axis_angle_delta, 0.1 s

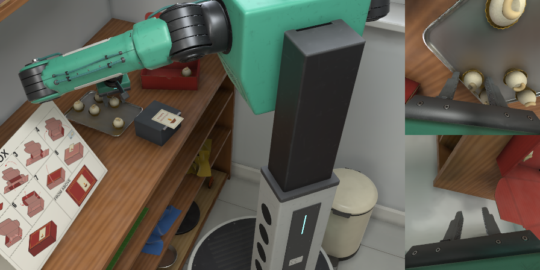R 601 -82 976, 75 10 -65, -10 99 4, 38. L 528 378 845, 27 1 -96, -2 100 1, 52. Base. Camera -883 567 1999, 68 -25 -69, -35 -94 -1

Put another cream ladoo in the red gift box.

right position: 0.0 0.0 0.0
left position: 0.0 0.0 0.0; rotation: -0.65 0.76 -0.01 0.1; gripper: 4.9
base: 0.0 0.0 0.0
